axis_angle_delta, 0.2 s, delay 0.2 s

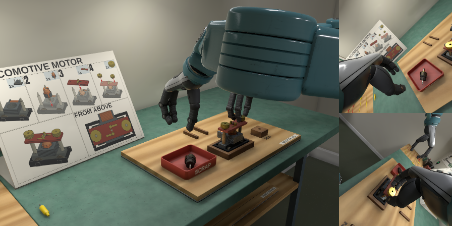R 507 -30 116, 0 0 -100, 8 100 0, 33, tips 15 23 124, 24 71 125, 6 70 125. L 536 232 171, 0 0 -100, -99 15 0, 42, tips 15 -18 124, 24 -75 125, 7 -75 125. Base. Camera 114 822 472, 57 -74 -36, -79 -61 1

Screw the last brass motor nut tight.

right position: 0.0 0.0 -0.3; rotation: 0.00 0.00 1.00 44.3; gripper: 2.6; thumb: 0.0 0.4 0.0; index: 0.0 -0.4 0.0; middle: 0.0 -0.3 0.0
left position: 0.0 0.0 0.0; gripper: 4.2; thumb: 0.0 -0.1 0.0; index: 0.0 0.0 0.0; middle: 0.0 0.0 0.0
